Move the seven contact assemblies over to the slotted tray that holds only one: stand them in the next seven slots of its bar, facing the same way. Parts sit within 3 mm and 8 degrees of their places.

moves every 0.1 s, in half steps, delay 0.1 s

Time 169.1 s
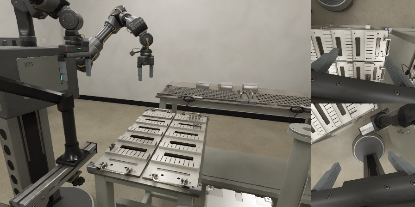C518 R423536452500600500452500413110e393457396 L490553539500600500548500588110e449465584

hold
R500496500 L500496500
R500488500e500488500 L500488500e500488500
R500474500e500474500 L500474500e500474500
R498462500e500460500 L498460500e500460500
R498450500e498454500 L498450500e498454500
R498442500e496448501 L500442500e496450499
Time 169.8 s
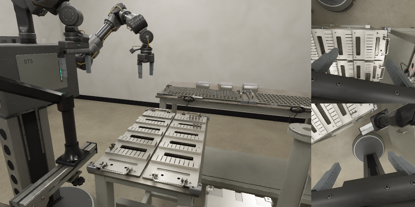C518 R424532452500600500451500413110e393453396 L490548539500600500548500588110e448461584

R500444500e496448501 L500444500e496448499
R500452500e498452500 L500450500e498452500
R500454500e500454500 L500454500e500454500
R500454500e500454500 L500454500e500454500
R500456500e502454500 L500456500e502454500
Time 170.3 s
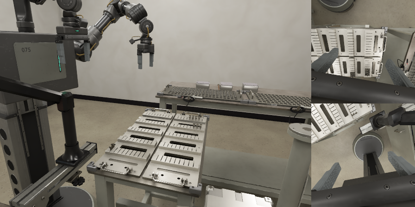C518 R423519452500600500451500413110e392441396 L490535539500600500548500588110e448449584

R500452500e500454500 L498454500e500452500
R500452500e500454500 L498454500e500454500
R500452500e500454500 L500452500e500454500
R498456500e500454500 L500454500e502454500
R498456500e500454498 L500456500e502454500
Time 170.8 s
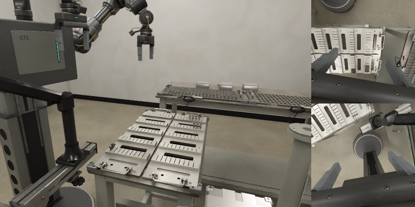C518 R423508452500600500451500413110e392430396 L490524539500600500548500588110e448437584

R500454500e500454500 L500454500e500452500
R500454500e500454500 L500454500e500454500
R500458500e502456500 L498456500e502456500
R500466500e507460498 L498464500e506460501
R500476500e507472498 L500478500e506470501
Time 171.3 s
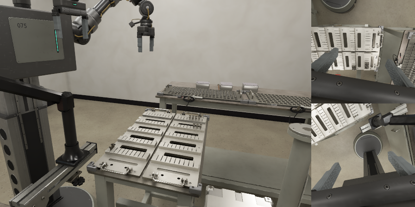C518 R423497452500600500451500413110e392419396 L490513539500600500548500588110e448426584

hold
R500498498 L500498500
hold
hold
hold
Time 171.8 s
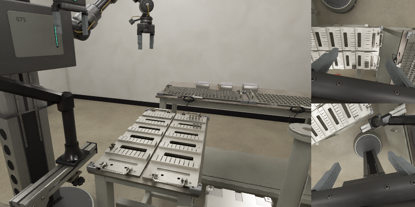C518 R424494452500600500452500413110e393415396 L490510539500600500548500588110e449422584

hold
B500500505
B500500515
L500500500 B500500529
L499500504 B500500543
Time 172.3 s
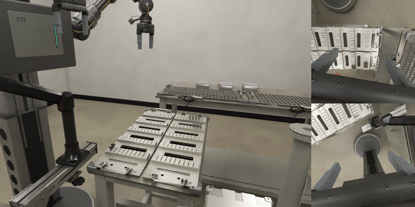C518 R424494453500600500453500412110e395415397 L489510541500600500547500588110e447422586

R499498506 B500500555
L499500506 B500500564
B500500570
B500500576
L498498500 B500500576
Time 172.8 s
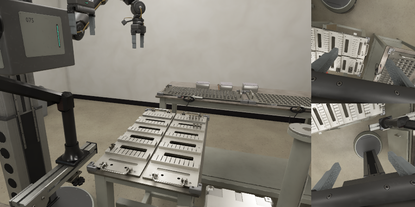C518 R429494469500600500472500404110e412415408 L475510569500600500528500596110e424422603

R498500500 B500500575
B500500572
L498500500 B500500565
B500500557
B500500546
